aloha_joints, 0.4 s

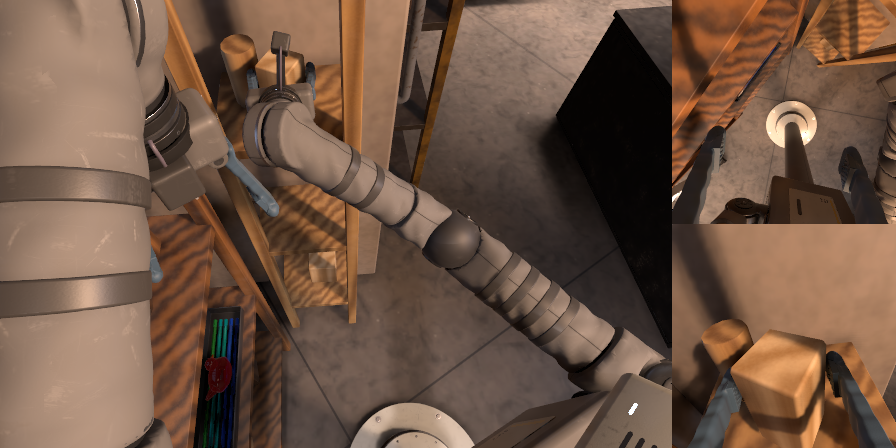R joints 91 -15 -37 56 129 118 7, 768 -10 1362, 86 -33 -38, -36 -93 0, 90. L joints 160 14 -138 55 -95 157 143, 449 200 1469, 0 0 -100, 9 -100 0, 124. Camera 197 167 1838, 46 -21 -86, -47 -88 -4
[2.794, 0.250, -2.410, 0.959, -1.654, 2.747, 2.490, 1.00, 1.590, -0.256, -0.647, 0.971, 2.246, 2.066, 0.123, 0.73]

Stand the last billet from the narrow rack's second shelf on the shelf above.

[2.794, 0.251, -2.410, 0.960, -1.654, 2.747, 2.491, 1.00, 1.572, -0.251, -0.649, 0.987, 2.242, 2.061, 0.127, 0.66]
